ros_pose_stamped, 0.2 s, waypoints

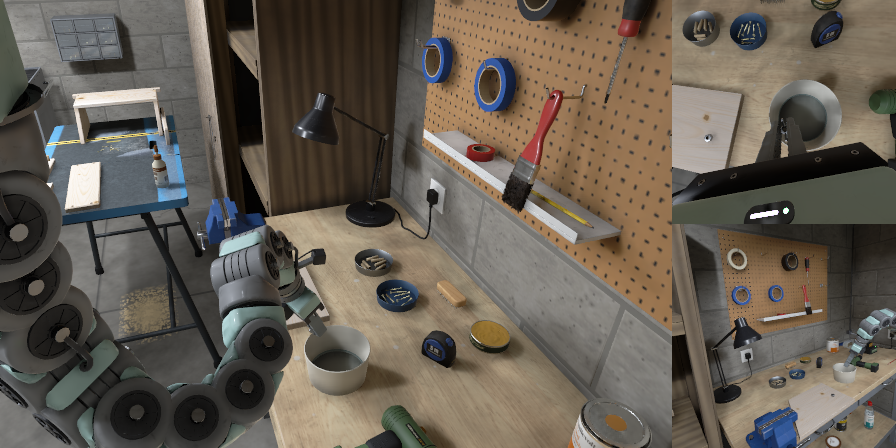R 520 279 119, 40 16 -90, 35 -94 0, 12. Base. Camera 294 -482 826, 29 82 -50, 94 -33 0
pose: {position: {x: 0.5199, y: 0.2795, z: 0.1186}, orientation: {x: -0.959, y: -0.174, z: -0.218, w: 0.042}}
gripper: {position: 0.0117}
base: {forward: 0.0000, left: 0.0000, turn_left: 0.000}

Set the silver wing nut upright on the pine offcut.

pose: {position: {x: 0.5193, y: 0.3314, z: 0.1212}, orientation: {x: -0.944, y: -0.248, z: -0.209, w: 0.055}}
gripper: {position: 0.0000}
